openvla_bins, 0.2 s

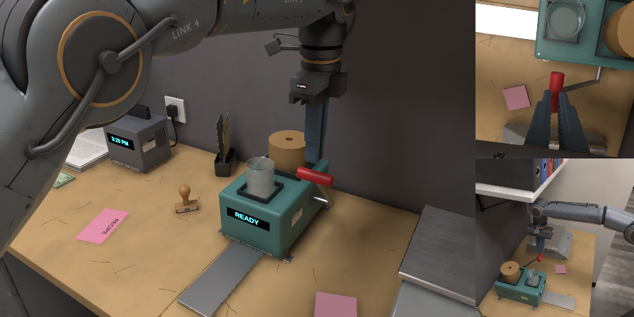R 145 -9 715, 4 87 49, 57 -42 70, 10. Camera 608, -4 -87 -49

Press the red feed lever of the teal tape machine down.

129 128 129 128 126 128 20
